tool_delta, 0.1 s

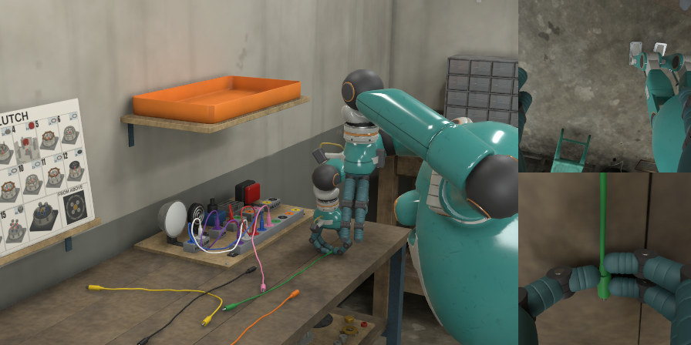R 201 752 1900, 11 98 16, -83 0 56, 3, tips 0 -12 129, 12 7 129, -12 10 130. L 177 427 1242, 0 100 0, 26 0 96, 126, tips 0 75 145, 12 -74 147, -12 -74 147. Base. Camera 752, 0 26 96, 100 0 0

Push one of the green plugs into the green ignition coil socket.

R498499493500500500497t500520485i500484491m500482489 L500500500 B500500500
